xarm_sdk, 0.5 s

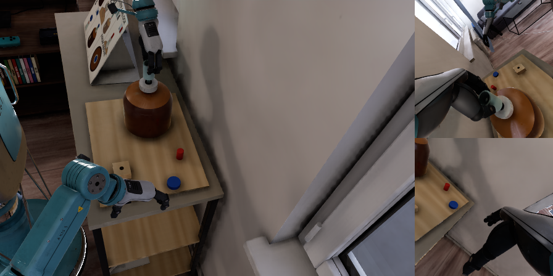R 402 -296 169, 0 0 -100, 100 0 0, 96, tips 15 -12 123, 21 106 124, 4 106 125. L 531 116 265, 0 3 -100, -18 98 3, 27, tips 16 -24 124, 25 -66 125, 7 -65 125. Camera 311 -713 955, 32 57 -76, 93 -34 14
right.set_servo_cartesian([402.2, -295.7, 169.2, 180.0, 0.0, 90.0])
right.set_gripper_position(850)
right.move_thumb(15.0, -12.0, 123.1)
right.move_index(21.2, 105.6, 124.2)
right.move_middle(4.1, 106.3, 125.3)
left.set_servo_cartesian([531.4, 116.4, 264.6, 178.5, 0.4, -169.8])
left.set_gripper_position(239)
left.move_thumb(15.8, -23.6, 124.1)
left.move_index(24.9, -65.9, 125.2)
left.move_middle(6.7, -65.2, 125.2)

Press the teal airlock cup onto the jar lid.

right.set_servo_cartesian([402.0, -295.7, 168.9, 180.0, 0.0, 90.0])
left.set_servo_cartesian([531.4, 116.5, 257.0, 178.5, 0.5, -169.8])
left.set_gripper_position(109)
left.move_thumb(19.2, -57.5, 110.8)
left.move_index(21.6, -48.6, 119.2)
left.move_middle(5.5, -48.8, 117.6)
